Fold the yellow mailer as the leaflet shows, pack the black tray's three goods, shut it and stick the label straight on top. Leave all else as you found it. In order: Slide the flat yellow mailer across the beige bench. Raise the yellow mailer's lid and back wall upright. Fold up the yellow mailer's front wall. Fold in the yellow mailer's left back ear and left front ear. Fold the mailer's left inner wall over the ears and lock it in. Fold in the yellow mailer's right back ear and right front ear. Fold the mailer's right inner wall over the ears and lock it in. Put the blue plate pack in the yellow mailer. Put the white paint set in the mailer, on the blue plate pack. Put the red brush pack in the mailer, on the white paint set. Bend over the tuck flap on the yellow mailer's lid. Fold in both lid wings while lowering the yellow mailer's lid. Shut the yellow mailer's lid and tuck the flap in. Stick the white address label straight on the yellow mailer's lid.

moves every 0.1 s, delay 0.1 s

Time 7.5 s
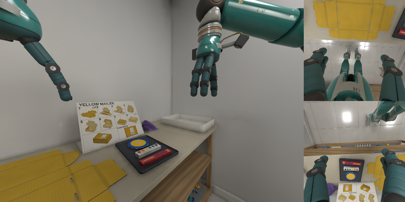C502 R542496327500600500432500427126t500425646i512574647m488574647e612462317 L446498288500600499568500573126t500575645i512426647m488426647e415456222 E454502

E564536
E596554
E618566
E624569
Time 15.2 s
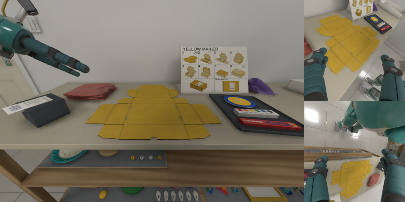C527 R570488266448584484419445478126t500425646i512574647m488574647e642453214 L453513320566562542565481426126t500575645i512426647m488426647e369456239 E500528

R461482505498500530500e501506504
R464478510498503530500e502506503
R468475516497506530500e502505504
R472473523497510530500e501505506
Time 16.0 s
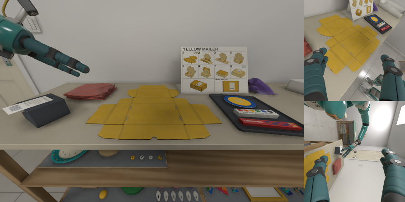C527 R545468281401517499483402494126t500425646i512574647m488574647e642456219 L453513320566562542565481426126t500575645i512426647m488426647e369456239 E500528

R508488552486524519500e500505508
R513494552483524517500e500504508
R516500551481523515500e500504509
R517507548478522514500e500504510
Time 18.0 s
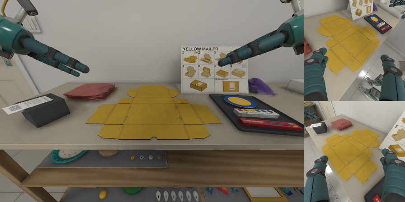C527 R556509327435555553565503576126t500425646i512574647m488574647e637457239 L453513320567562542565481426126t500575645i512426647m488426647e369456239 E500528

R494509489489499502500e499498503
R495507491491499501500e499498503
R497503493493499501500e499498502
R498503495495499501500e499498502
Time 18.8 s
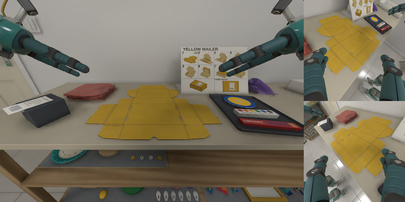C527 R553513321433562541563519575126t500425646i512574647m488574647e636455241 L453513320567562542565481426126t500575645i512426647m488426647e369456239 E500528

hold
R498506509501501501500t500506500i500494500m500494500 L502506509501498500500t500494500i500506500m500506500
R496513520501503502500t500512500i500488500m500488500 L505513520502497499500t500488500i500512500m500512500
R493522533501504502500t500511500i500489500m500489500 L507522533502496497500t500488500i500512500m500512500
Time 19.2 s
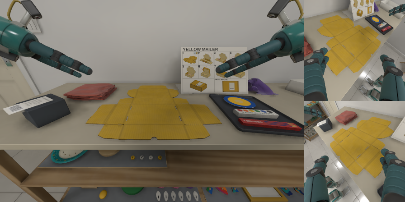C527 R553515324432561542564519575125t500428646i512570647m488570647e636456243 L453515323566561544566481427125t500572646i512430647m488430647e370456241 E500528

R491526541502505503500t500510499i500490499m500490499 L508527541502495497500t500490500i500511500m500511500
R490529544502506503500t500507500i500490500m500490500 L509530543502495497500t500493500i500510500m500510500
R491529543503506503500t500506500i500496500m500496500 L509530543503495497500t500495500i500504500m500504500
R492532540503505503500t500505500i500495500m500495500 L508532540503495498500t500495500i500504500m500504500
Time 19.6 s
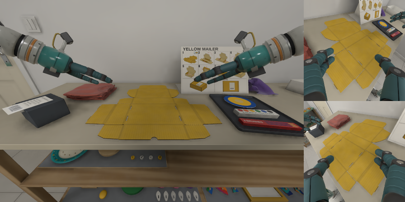C527 R548527342433557548568520570098t500441646i512556647m488556647e630466255 L457527341566556550570480431098t500559646i512444647m488444647e376467253 E500528

R494535537502504503500t500498500 L507535537502496498500t500502500i500503500m500503500
R496536532501503502500t500510501i500487500m500487500 L504537532502497498500t500490501i500513500m500513500
R497536526501502501500t500502500i500499500m500499500 L502536525501497499500t500498500i500501500m500501500
R498528518501502500500t500510500i500493500m500493500 L501528517t500491500i500505500m500505500e516524509
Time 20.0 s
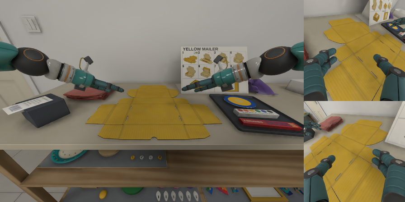C527 R546540356434553552570521568091t500444646i512552647m488552647e621484265 L459541355565553554572480434091t500557646i512448647m488448647e385485263 E500528

R500519510t500498499i500505500m500505500 L500519510t500502499i500495500m500495500
R501508504 L499509504
hold
L500500500
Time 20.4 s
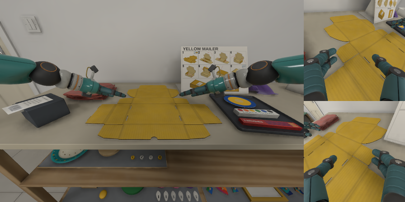C527 R545549361434553554571521567086t500448646i512551647m488551647e616493267 L459549360564553556573480435087t500553646i512449647m488449647e390493265 E500528

R500501500
hold
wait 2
R500502500 L500502500
R501505500 L500505500
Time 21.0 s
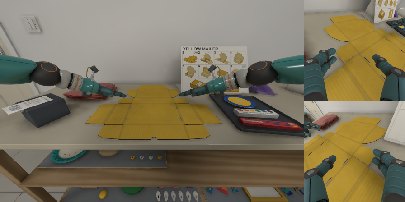C527 R545549361434553554571521567090t500446646i512553647m488553647e615493267 L459549360564553556573480435090t500554646i512447647m488447647e390493265 E500528

R501506500 L501506500
R502505500 L501505500
R502504500 L501505500
R501505500 L501506499
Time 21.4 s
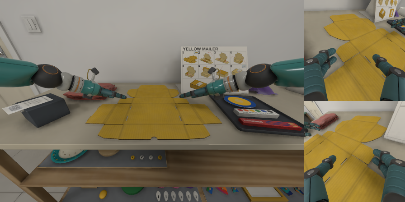C527 R546551361434553554571521567090t500446646i512553647m488553647e615495267 L459551360564553556573480435090t500554646i512447647m488447647e391494265 E500528

R501506500 L501506500
R501506500 L501506500
R501505501e498502501 L501506500
R501505501e498502501 L501505500
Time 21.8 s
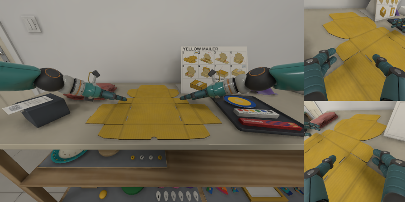C527 R546554361434553554571521567090t500446646i512553647m488553647e614497266 L460554360564553556573480435090t500554646i512447647m488447647e392497265 E500528

R501505500e499503500 L501505500
R502506500e499504499 L501506500
R502505501 L500506500
R501505500 L500505500
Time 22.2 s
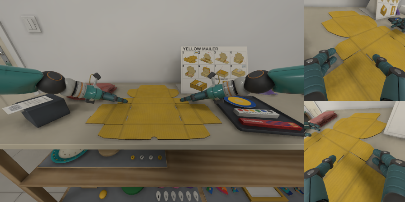C527 R547556361434553554571521567090t500446646i512553647m488553647e614498266 L460556360564553556573480435090t500554646i512447647m488447647e392499265 E500528

R501506500 L500506500
R500499500 L500500500
Lm500499500
hold
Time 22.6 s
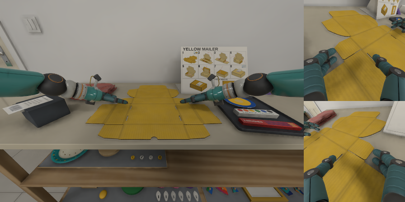C527 R547558361434553554571521567090t500446646i512553647m488553647e613499266 L460557360564553556574480435090t500554646i512447647m488448647e393500265 E500528

hold
Lm500499500
hold
R500500500
R500502500 Lm500498500
R500505500 Lm500498499
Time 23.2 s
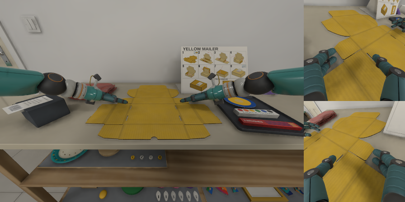C527 R547557361434553554571521567090t500446646i512553647m488553647e613499266 L460557360564553556573480435090t500554646i512447647m488447647e393499265 E500528

R500506500
R500506500
R500500500 Lm500501500
hold
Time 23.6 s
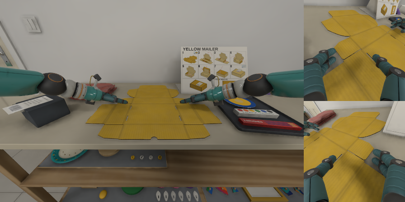C527 R547558362435553554572520567089t500446646i512553647m488552647e613500266 L460557360564553556573480435091t500554646i512447647m488446646e393499265 E500528

Rm500501500
hold
Lm500501501
hold
R500500495500499500500 L500500496500501500500
R501500487500498500500 L500500488500502500500
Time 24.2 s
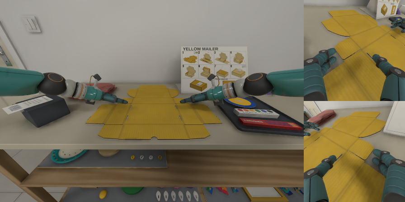C527 R547558361434553554571521567089t500446646i512553647m488553647e613500266 L460557360564553556573480435090t500554646i512447647m488447647e393499265 E500528

R501500479500496500500 L499500479500504500500
R502500472500495500500 L499500471499506500500
R502500469500494500500 L499501468499506500500
R502500469500494501500 L500501468500506499500
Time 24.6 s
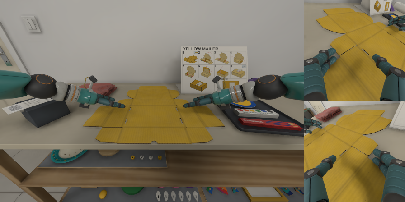C527 R548558351431553550567520571090t500446646i512553647m488554647e618499261 L460557350567553551569480430090t500554646i512447647m488447647e388499260 E500528

R503500469500494501500 L500501469500507499500
R504501469500494500500 L500501469499507500500
R504501470500493500500e513496483 L500501469499506500500m500501500
R504501470499493500500 L500501469499506500500
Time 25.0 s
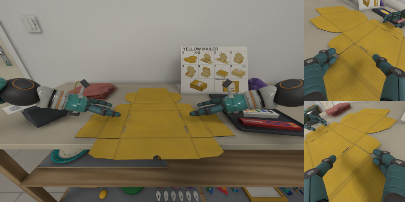C527 R549558337427553543560520577090t500446646i512553647m488554647e625499253 L460557336572553545562480424090t500554646i512447647m488447647e381498253 E500528

R504501470499494500500 L500501470499506499500m500501500e489497486
R504501470499494500500 L500501471500506499500m500501499
R504501475500495501500 L500501475500506500500
R503501482500496501500m500498500 L500501481499504500500
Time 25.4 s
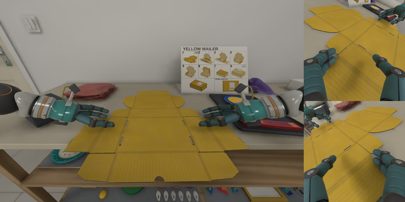C527 R551558324423553536553520583090t500446646i512553647m488554647e631496245 L461557323576553538555480419090t500554646i512447647m488446646e376497246 E500528

R501501489499497500500 L500501489499502500500m500501500
hold
hold
R500501500
hold
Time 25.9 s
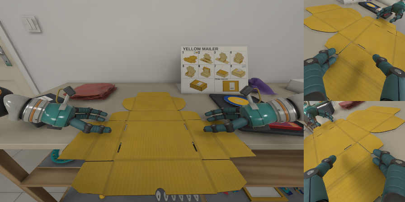C527 R552558320422553534550520584090t500446646i512553647m488553647e633496242 L460557319577553536553480417090t500554646i512447647m488447646e374496243 E500528

R500497501 L501497501
R500491503 L502490501m500502501
R501486510499500502500 L508486501501504501500
R503486520499499505500 L518489498503509504500m500500501
R504491531498498508500m500501500 L530494494505514507500m500499500
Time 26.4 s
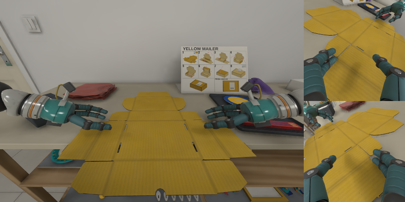C527 R552554322422552533550521584089t500446646i512553647m488552647e633495243 L462554319577553534551481416090t500554646i512447647m488448647e374494244 E500528

R505495538497498510500 L538498492507517509500
R506496541497498511500 L543501490508520510500
R506497542498497512500 L545502489508521510500e526495534
R505499534498498510500e464518530 L543504489508520510500
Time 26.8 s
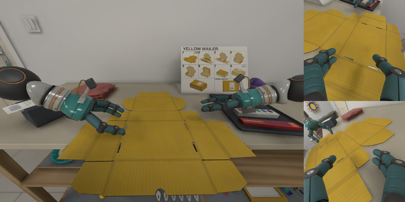C527 R554551337414542528543531585090t500446646i512553647m488553647e623504252 L478552315577561520529495404090t500554646i512447647m488447647e381492256 E500528

R504500524498499506500e471513521 L540506490507518510500
R503502513499500503500e482508513 L530508492505514507500
L517509495503508504500
R501500501 L507507498
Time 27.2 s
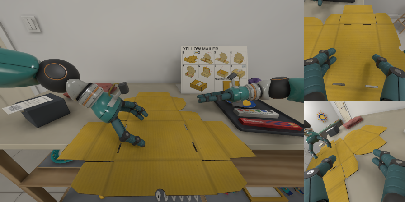C527 R555550348409532525537538585090t500446646i512553647m488553647e610510262 L494555310572569507502507400090t500554646i512447647m488447647e393491269 E500528

hold
L499502499500500500500
L499501500
L500500500
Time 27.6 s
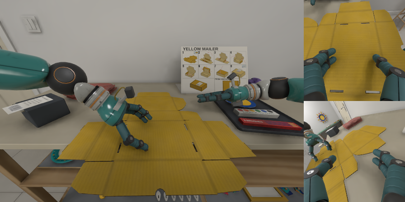C527 R555550349409532525537538585090t500446646i512553647m488553647e610510262 L496557310571570506500509400090t500554646i512447647m488447647e395492270 E500528

hold
hold
L499501500
L499503500500499500500
L499504500
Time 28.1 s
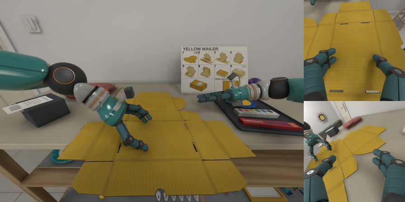C527 R555550349409533525537538585090t500446646i512553647m488553647e610510262 L496558310571570506500509400090t500554646i512447647m488447647e395492270 E500528

L499504499
L498504500
L498504500
L499504500
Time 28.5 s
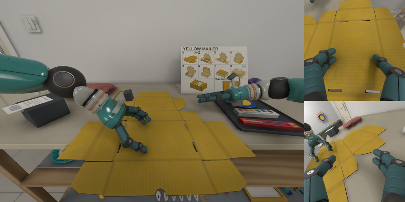C527 R555550349409533525537538585090t500446646i512553647m488553647e610510262 L496559310571570506501509400090t500554646i512447647m488447647e394493269 E500528

L500500500
hold
hold
hold
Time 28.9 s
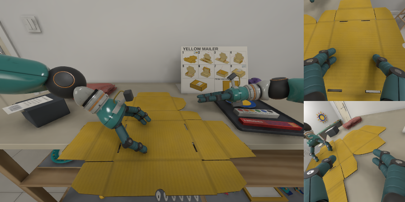C527 R555550349409533525537538585090t500446646i512553647m488553647e610510262 L495559310571570506501508400090t500554646i512447647m488447647e394493269 E500528

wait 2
R499501500 L499501499503500500500
R497503500 L499501498506500500500
R496504499500499501500 L499501497510500501500
R497504499 L499500497514500501500
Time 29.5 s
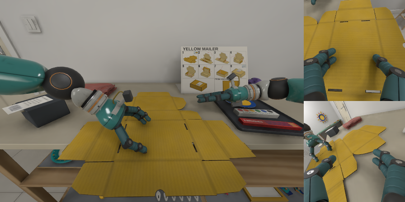C527 R554551349409532525537538585090t500446646i512553647m488553647e610510262 L495559309571570510501513401090t500554646i512447647m488447647e393493269 E500528

R496503500 L499500496516500500500
R494504500500500501500 L499499495516500500500
R490504500500500502500 L499500496514500501500t500499500
R486502500500500502500 L499500498511500501500
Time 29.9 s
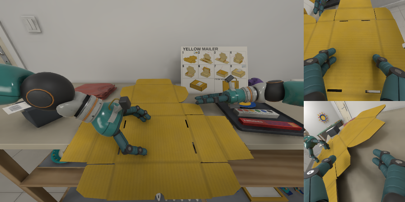C527 R552553348408531524536538585090t500446646i512553647m488553647e608512263 L495558308571566525501534406090t500554646i512447647m488447647e390494265 E500528

R479501500501499503500 L499500500507500500500
R473501500501500504500 L499501500504500500500
R472501500501500504500 L499501501500500500500
R473500499502500504500 L499502502497500500500
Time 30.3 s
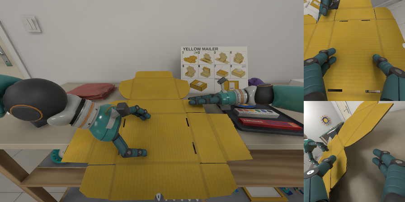C527 R544553348407527524534539586090t500446646i512553647m488553647e605515263 L495557307570564532501544410091t500554645i512447647m488447647e388499261 E500528

R478500500503500503500 L499503503493500500500
R483501501505499501500 L499504504490500501500
R490502503508497498500 L499505504487500501500
R496503504511496496500 L499506505484500500500e512477519
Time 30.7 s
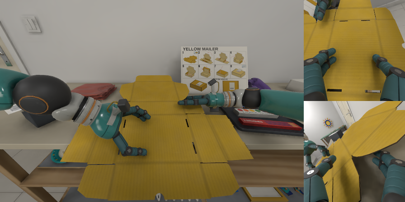C527 R534553348406522525531536588090t500446646i512553647m488553647e600518263 L495558308571566525501535406090t500554645i512447647m488447647e390494265 E500528

R499503504516495494500 L499507505485500500500e512486514
R500501503519494493500 L499507504487500501500
R502497501522493493500e502496503 L500509502490500501500
R504495497525492492500 L500510500492501500500
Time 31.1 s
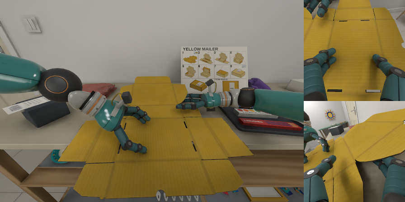C527 R533555349405523522526513596090t500446646i512553647m488553647e597518266 L495559310571570511501514401090t500554645i512447647m488447646e394488271 E500528

R505491493527490491500 L500511499494501500500
R505487490529489491500 L500512499496501501500t500501500m500501501
R506487487530489492500
R506488485530489492500
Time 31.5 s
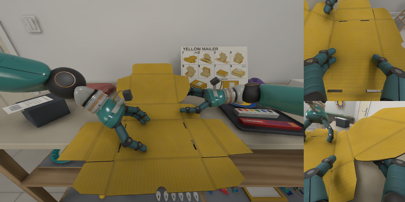C527 R535551346405526519511472595090t500446646i512553647m488553647e601517264 L495560311572570506501507400090t500554645i512447647m488447646e395490271 E500528

R506488483531488492500i500499499e517497488
R506489482531487492500
R506491480531487492500 L500511497499501501500m500500502
R506493479530488493500
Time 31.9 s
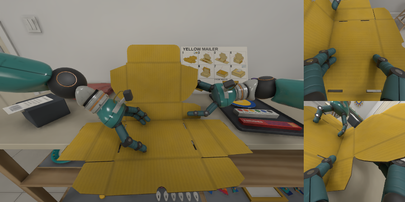C527 R538546339405529514490432572090t500446646i512552646m488553647e608517258 L495560311571570505502506400090t500555645i512447647m488447646e395490271 E500528

R506493478530487494500 Lt500499501
R505495479530487494500i500500501
R504496485529488495500
R503497492527489496500i500500501e504501495
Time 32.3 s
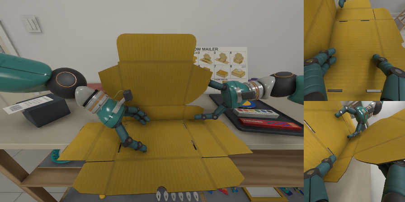C527 R540544329406533510472409531090t500446646i512553646m488553647e614518251 L495560311572570505502506400090t500554645i512447647m488447647e395490271 E500528

R501499501525490497500e498500502
R500501509523491498500
R498502516520492500500 Lt500501500i500499499
R496504521517493502500 Lm500501500
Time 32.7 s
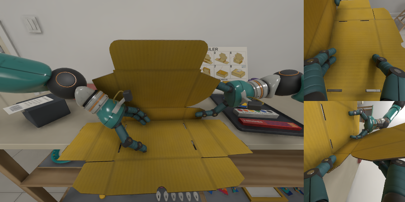C527 R541543328406533508466406490090t500446646i512554647m488553647e613519251 L495560310572570505502506400089t500553646i512448647m488446647e395490271 E500528

R493503523515494503500i500498500 L501512498i500498499
R492503522513495504500 Lt500501500i500499500
R490502521512496505500i500498500
R489501519511497505500i500498500
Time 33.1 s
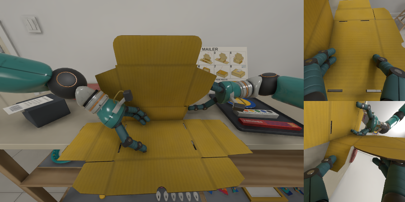C527 R538544337404527505473410466090t500446645i512554647m488553647e603520260 L495560311572570505502506400090t500554645i512447646m488447646e395491271 E500528

R489501514507498503500
R490502509
R494501505501500501500
hold
